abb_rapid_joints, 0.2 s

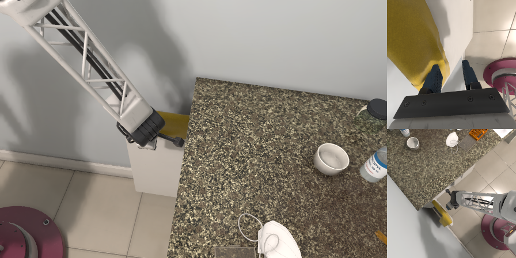R joints -23 16 37 104 63 26 -35, 647 350 684, 0 42 -91, 0 -91 -42, 44. Camera 793 -190 1459, -1 61 -79, 99 12 7
MoveAbsJ [-23.4,16.2,37.0,103.9,62.7,25.7,-34.9], vmax, fine, tool0;
g_MoveTo 44.1;

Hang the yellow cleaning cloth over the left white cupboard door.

MoveAbsJ [-20.6,13.3,35.5,106.9,59.1,27.3,-33.5], vmax, fine, tool0;
g_MoveTo 84.1;
